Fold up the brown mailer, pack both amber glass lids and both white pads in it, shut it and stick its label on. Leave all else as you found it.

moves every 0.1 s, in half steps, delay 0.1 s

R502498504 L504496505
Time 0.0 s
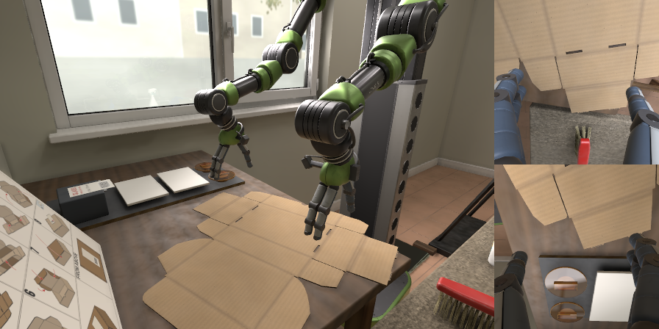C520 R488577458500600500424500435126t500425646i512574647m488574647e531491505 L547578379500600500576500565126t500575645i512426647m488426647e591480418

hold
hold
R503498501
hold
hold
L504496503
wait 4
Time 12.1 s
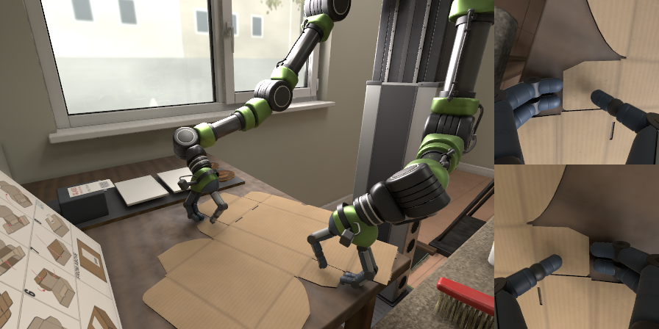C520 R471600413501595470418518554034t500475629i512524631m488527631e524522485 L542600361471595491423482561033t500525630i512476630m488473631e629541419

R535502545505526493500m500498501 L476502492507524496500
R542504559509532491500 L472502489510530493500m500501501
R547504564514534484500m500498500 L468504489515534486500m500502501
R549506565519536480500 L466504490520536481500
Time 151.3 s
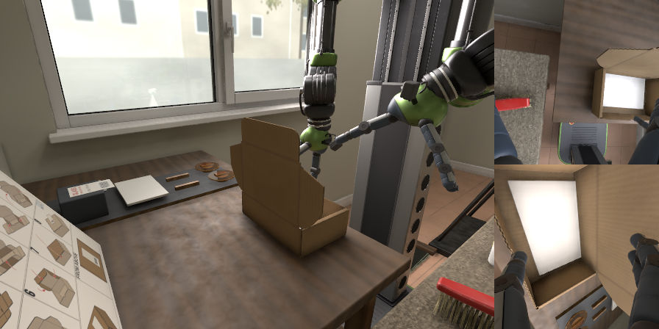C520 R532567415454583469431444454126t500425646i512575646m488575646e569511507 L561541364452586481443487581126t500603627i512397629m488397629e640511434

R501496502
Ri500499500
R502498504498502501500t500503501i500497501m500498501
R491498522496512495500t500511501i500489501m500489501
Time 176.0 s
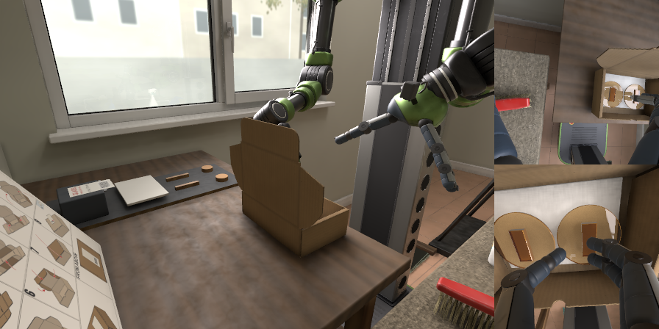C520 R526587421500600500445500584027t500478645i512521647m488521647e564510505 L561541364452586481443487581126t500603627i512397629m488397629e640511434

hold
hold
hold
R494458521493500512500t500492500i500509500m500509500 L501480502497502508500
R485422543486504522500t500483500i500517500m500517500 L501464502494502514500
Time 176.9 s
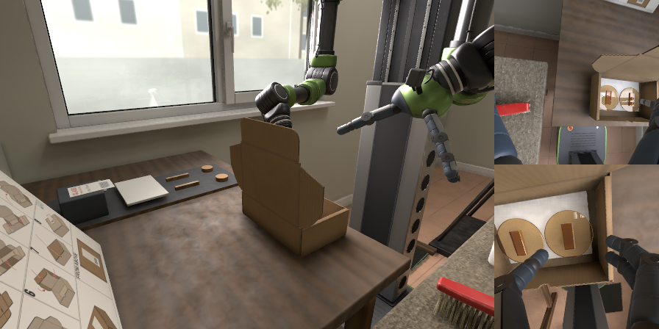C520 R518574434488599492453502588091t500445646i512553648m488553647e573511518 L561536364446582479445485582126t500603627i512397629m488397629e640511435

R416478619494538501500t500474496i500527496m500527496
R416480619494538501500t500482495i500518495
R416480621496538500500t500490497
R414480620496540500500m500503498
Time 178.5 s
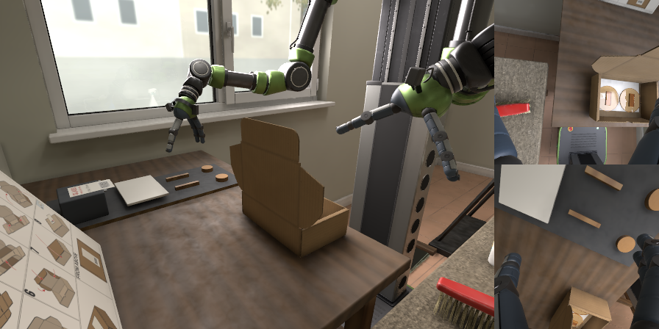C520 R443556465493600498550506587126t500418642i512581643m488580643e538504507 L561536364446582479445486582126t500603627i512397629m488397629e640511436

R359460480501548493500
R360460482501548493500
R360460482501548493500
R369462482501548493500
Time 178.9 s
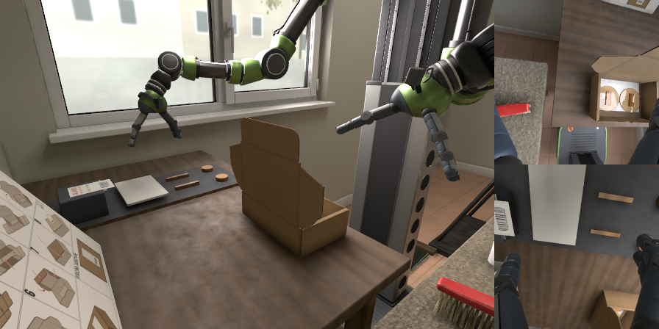C520 R420550461498600499571502570126t500418642i512581643m488580643e517491500 L561536364446582479445486582126t500603627i512397629m488397629e640511436

R404470486500534496500
hold
hold
R498494501501502502500
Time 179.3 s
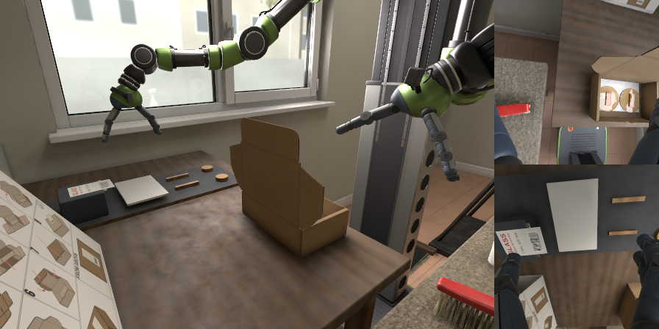C520 R408547459501600500581500559126t500418642i512581643m488580643e504479496 L560536364447582479445486582126t500603627i512397629m488397629e640511436

hold
R503498501
hold
R503506501e499504498 L500506500e498508496
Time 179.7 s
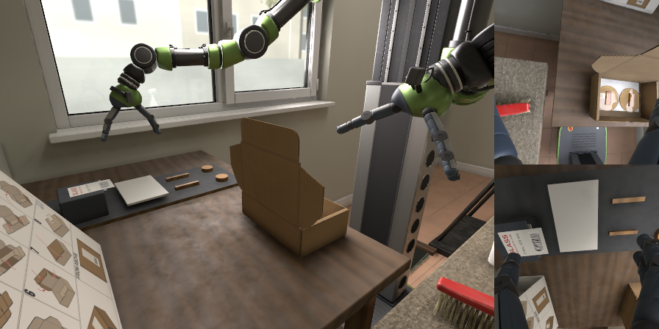C520 R408547460500600500581500559126t500418642i512581643m488580643e504479496 L561536364446582479445486582126t500603627i512397629m488397629e640511436

R503516501e499516498 L502518499e498520496
R503532501e499532498 L503534501e498536496
R503548501e497544499 L503550501e499548498
R503562501e496550497 L503564501e499554498
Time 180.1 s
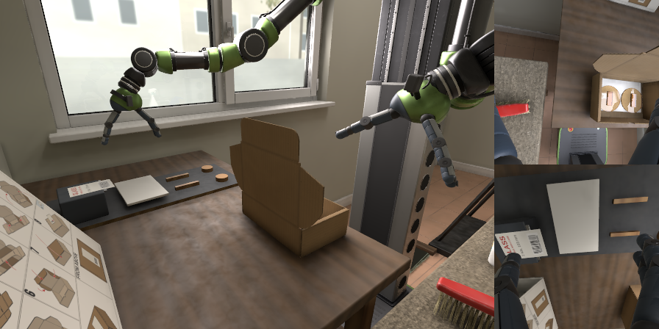C520 R408551460500600500581500559126t500418642i512581643m488580643e504483496 L561541364447582479445486582126t500603627i512397629m488397629e640515436

R503568501e495552498 L503568501e500556500
R503564501e496552497 L503564501e499558498
R503558501e497554499 L503560501e499558498
R503554501e497556499 L503556501e498558496
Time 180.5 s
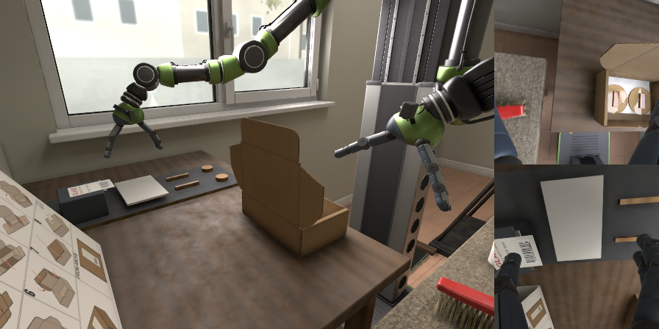C520 R408562460500600500581500559126t500418642i512581643m488580643e504492496 L561551364447582479445486582126t500603627i512397629m488397629e640524436

R503556501e497554499 L503558501e498558496
R503556501e497554499 L502556499e498558496
R503554501e497554499 L502556499e498558496
R503552501e497554499 L502554499e498558496
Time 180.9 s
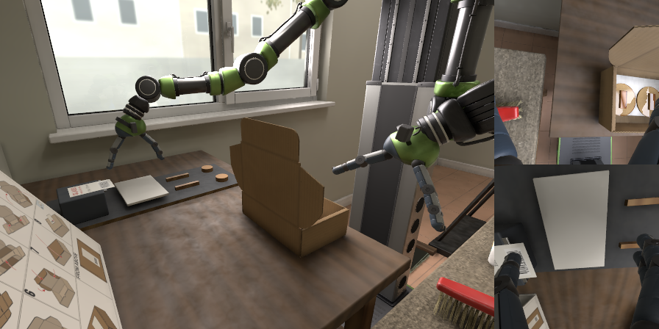C520 R408572460500600500581500559126t500418642i512581643m488580643e504501496 L561561364446582479445486582126t500603627i512397629m488397629e640533436

R503554501e497554499 L503556501e498558496
R503554501e497554499 L503554501e498558496
R503552501e499556498 L503552501e498558496
R503542501e500558500 L501544502e497558495
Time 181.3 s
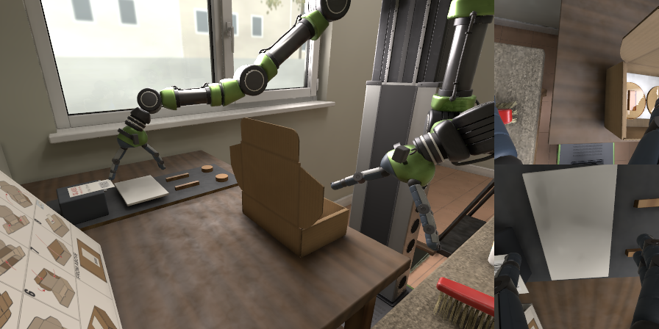C520 R407579460498600499581502559126t500419642i512581643m488580643e504511496 L561570364446582479445485582126t500603627i512397629m488397629e640543436

R504542500e496538497 L500532500e497544495
hold
hold
Rt500502501
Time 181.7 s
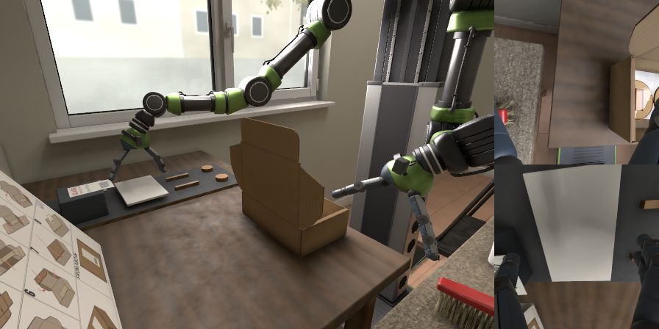C520 R408580460494600496581507559126t500417641i512581643m488580643e507519497 L562573364446582479445485582126t500603627i512397629m488397629e640548435

hold
hold
R503516501t500502501
R506502504
R512496505
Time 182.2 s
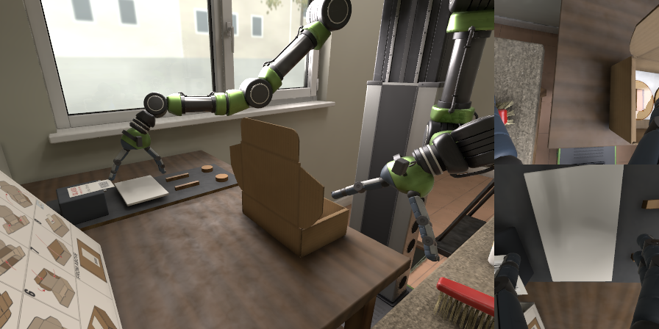C520 R408580460494600496581507558126t500417641i512581643m488580643e507520497 L561573364446582479445485582126t500603627i512397629m488397629e640548435

R515496508
R517512507t500503502
R515530508t500504502
R511544504t500506503 L504498503
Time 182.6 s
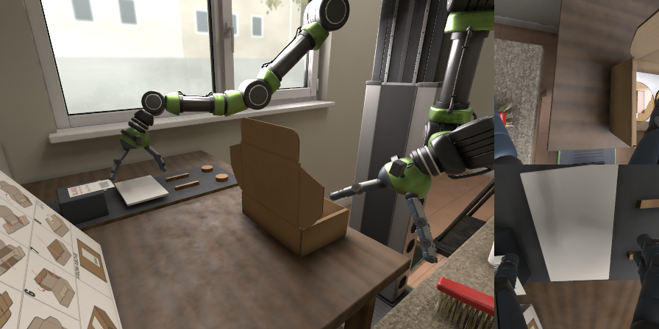C520 R409580460497600498581503559126t500414640i512581643m488580643e508521497 L561574363447582479445486582126t500603627i512397629m488397629e640548435

R505556502t500508504
R498562496t500511505
R495566494t500513506
R496564495t500514507
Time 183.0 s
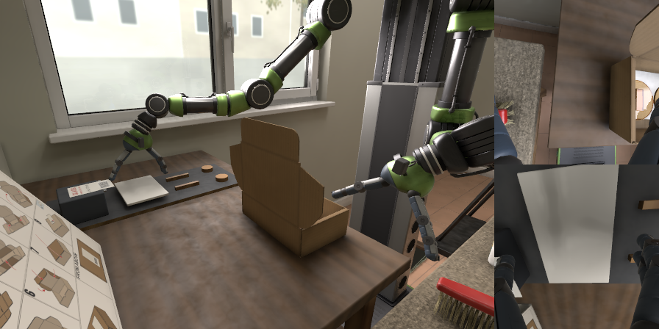C520 R409582461492600495581509559126t500413638i512581643m488580643e508521498 L562573364446581479445485582126t500603627i512397629m488397629e640548435

R498562496t500514507
R484508494501500497500t500515509i500503498m500504498
R488512497501500497500t500525515 B500500500
Rt500535521
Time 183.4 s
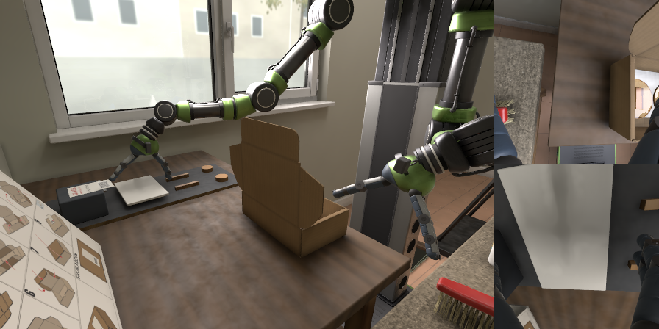C520 R411586462487599490581516557126t500401631i512582642m488582642e513526500 L562573364446581479445485582126t500603627i512397629m488397629e640548435

Rt500523510
R510524506
hold
R506516504514500478500
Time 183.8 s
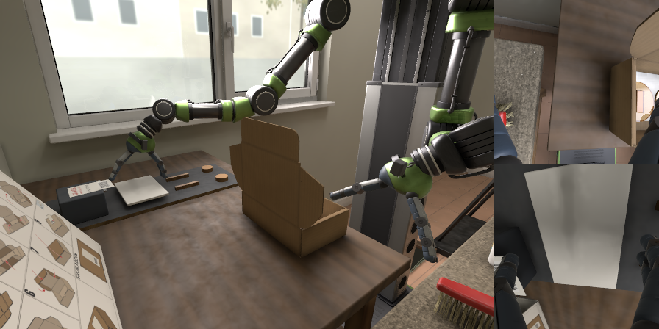C520 R408583460485598489580518557126t500415640i512584641m488584641e512526500 L561573363446582479445485582126t500603627i512397629m488397629e640548435

R504506500519500471500
R504498500525500465500
R503492501526500463500t500517507
R504494509524500466500
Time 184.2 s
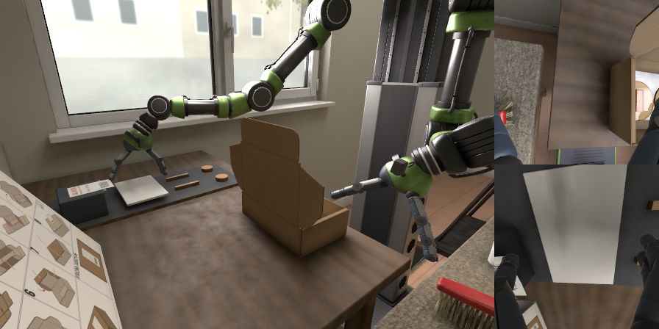C520 R408581460494600495581508558126t500417640i512584641m488584641e506519497 L561573364446582479445485582126t500603627i512397629m488397629e640548435

R506494517t500515506
R507496528513502480500t500514506
R509496536t500513506
R504490527t500499500
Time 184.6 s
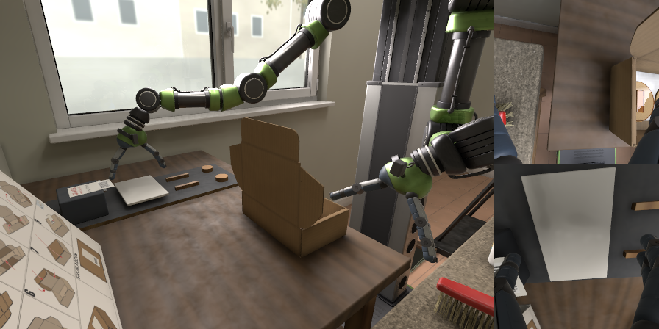C520 R408580463505600502581495559126t500427645i512584641m488584641e502514497 L561574363446582479445485582126t500603627i512397629m488397629e640548435

Rt500488495
R505492506t500487494
R505496502502500499500
Rt500496498
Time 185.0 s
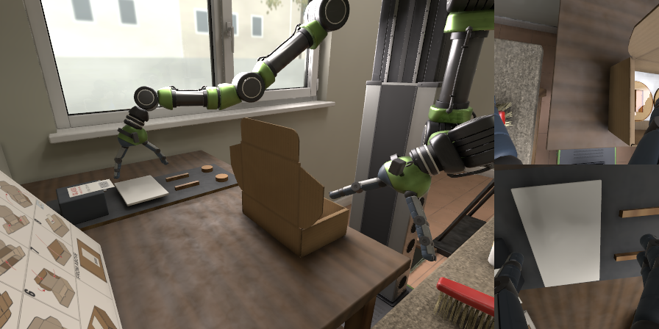C520 R408578465507600504581492558126t500418641i512584641m488584641e502514497 L561573364446582479445486582126t500603627i512397629m488397629e640548436

Rt500498499
hold
hold
hold
R504498500
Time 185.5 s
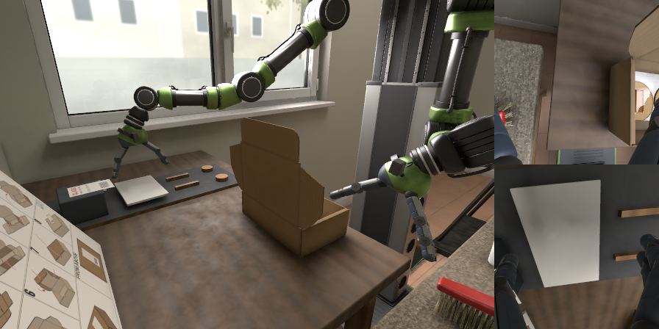C520 R408578465507600504581492558126t500415640i512584641m488584641e502514497 L561574364446582479445486582126t500603627i512397629m488397629e640548436

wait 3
R499514498495500509500t500501501i500499501m500499501
R498530496492500515500t500505503i500496502m500496502
R497544495t500504502
R496546493494500510500t500506503i500495503m500494503
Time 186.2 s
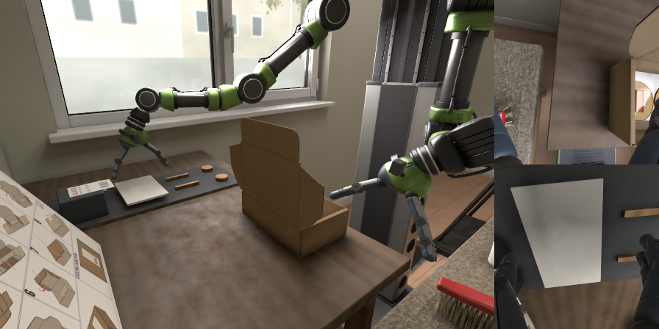C520 R408581465503600502581497558126t500418642i512582642m488582642e504517498 L561574364446582479445486582126t500603627i512397629m488397629e640548436

R498544492t500501500i500499501m500498501
R501540488t500504502i500498501m500498501
R506532484t500498500i500501500m500501500
R508526480
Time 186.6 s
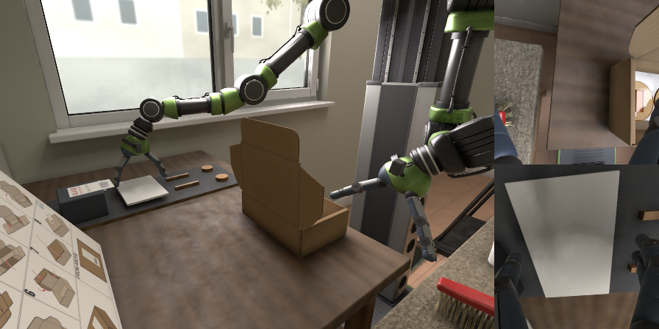C520 R407588463500600500581500558126t500422643i512579644m488579644e503516497 L561574364446582479445486582126t500603627i512397629m488397629e640548436

R511522481t500498499i500501500
R510520484
hold
R505506496
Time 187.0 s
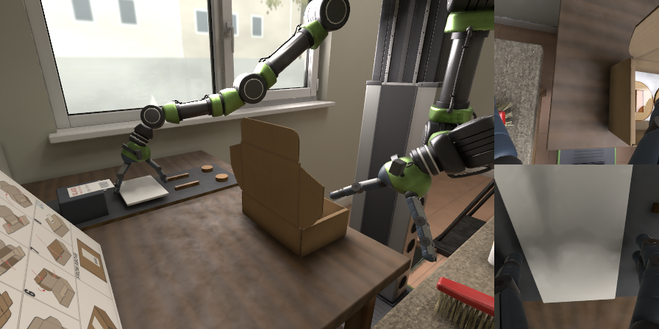C520 R409592460500600500581500558126t500419643i512580644m488580644e503515495 L561574364446582479445486582126t500603627i512397629m488397629e640548436

hold
hold
hold
Rt500505503i500493503m500495503
Ri500492503m500494503
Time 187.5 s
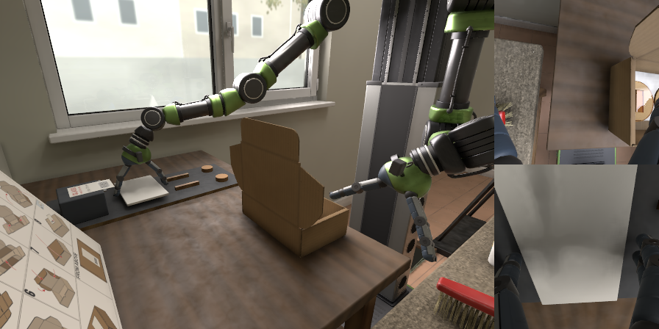C520 R409593460500600500581500558126t500420643i512580644m488580644e503515495 L561574364446582479445486582126t500603627i512397629m488397629e640548436

R503500501t500506502i500493502m500494502
Rt500506501i500496501m500494501
Ri500494500m500495500
Rt500501500i500499500m500499500
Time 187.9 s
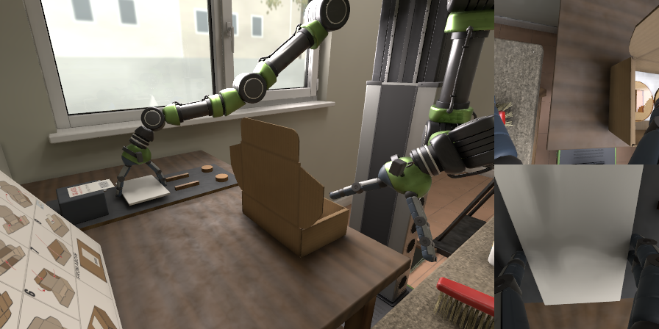C520 R409593460500600500581500558126t500426645i512572646m488572646e503514495 L561574364446582479445486582126t500603627i512397629m488397629e640548436

Rt500505502i500497501m500497501
Rt500509504i500495503m500495503
Rt500511504i500491503m500492503
hold
Rm500491503
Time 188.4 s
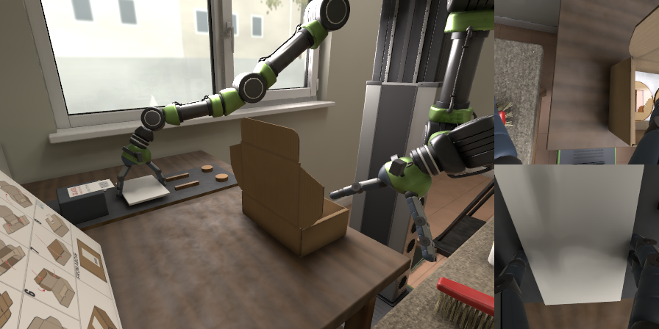C520 R409593460500600500581500558126t500427646i512571647m488572647e503514495 L561574364446582479445486582126t500603627i512397629m488397629e640548436

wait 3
R506488504
R512476507
R520468513
R523466515
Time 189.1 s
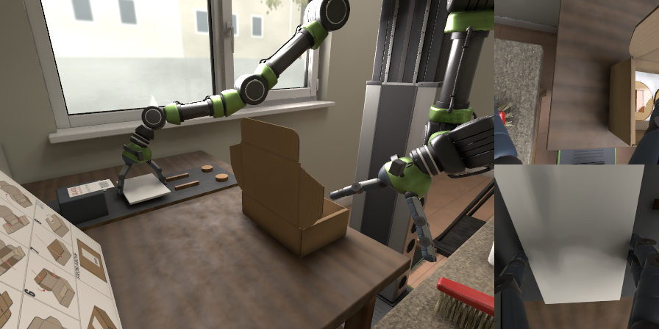C520 R410591461500600500581500558126t500427646i512571647m488571647e506518496 L560574364447582479445486582126t500603627i512397629m488397629e640548436

R520474513
hold
hold
hold
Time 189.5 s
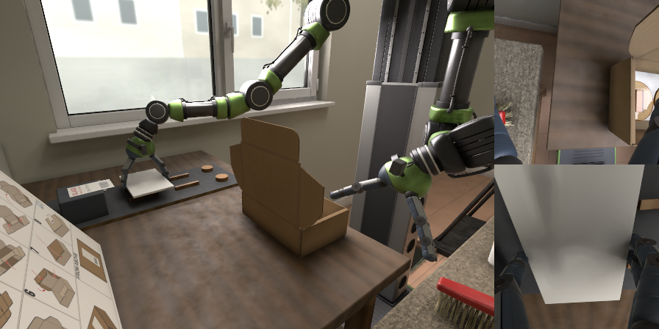C520 R412588462500600500581500558126t500427646i512571647m488571647e509521498 L561574364446582479445486582126t500603627i512397629m488397629e640548436

hold
hold
R503496501 L503498501
R503490501e497488499 L503492501e499492498
R503480501e497476499 L503480501e499480498
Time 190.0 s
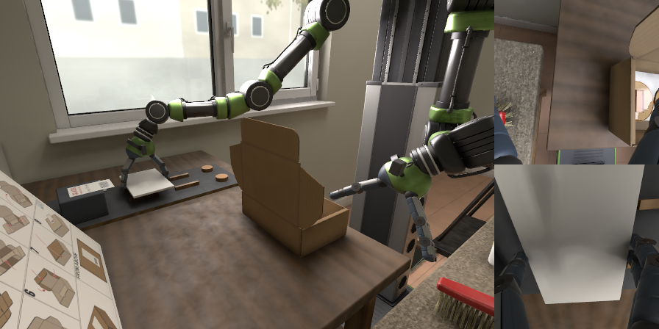C520 R412587462500600500581500558126t500427646i512571647m488571647e509521498 L561574364446582479445486582126t500603627i512397629m488397629e640548436

R503464501e496460497 L503464501e499464498
R503448501e497448499 L503450501e498452496
R503434501e497442499 L503436501e498446496
R503428501e497440499 L503430501e497444495
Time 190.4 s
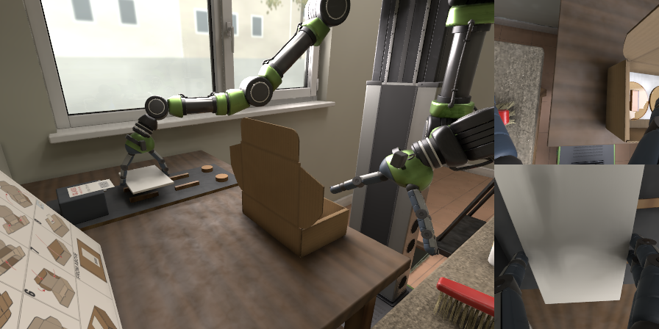C520 R412582462500600500581500558126t500427646i512571647m488571647e509515498 L561568364446582479445486582126t500603627i512397629m488397629e640541436

R503432501e497440499 L502432499e497444495
R503438501e496440497 L500438500e498444496
R503440501e496440497 L500442500e498444496
R503442501e496440497 L503444501e499444498
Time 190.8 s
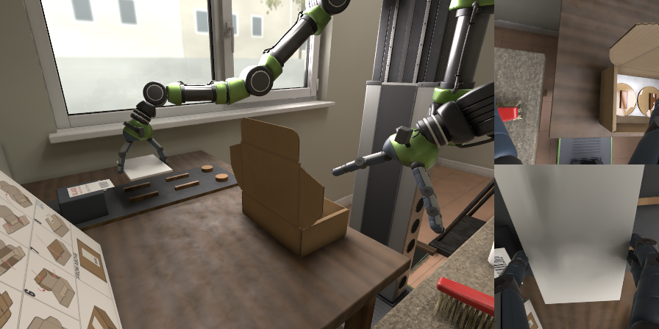C520 R412571462500600500581500558126t500427646i512571647m488571647e509506498 L561557364446582479445486582126t500603627i512397629m488397629e640532435

R503442501e496440497 L503444501e499444498
R503440501e496440497 L503442501e499444498
R503442501e496440497 L503444501e499444498
R502442499e496440497 L503442501e498444496
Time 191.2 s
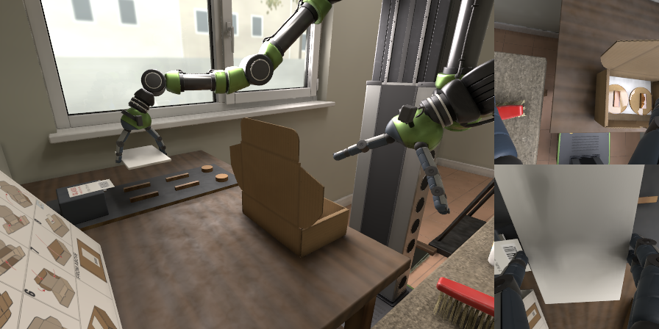C520 R412562462500600500581500558126t500427646i512571647m488571647e509497498 L561548364446582479445486582126t500603627i512397629m488397629e640523435

R502444499e496440497 L503444501e499444498
R502444499e496440497 L502446499e499444498
R503452501e495438498 L502454499e500444500
R503464501e495448498 L503466501e500454500
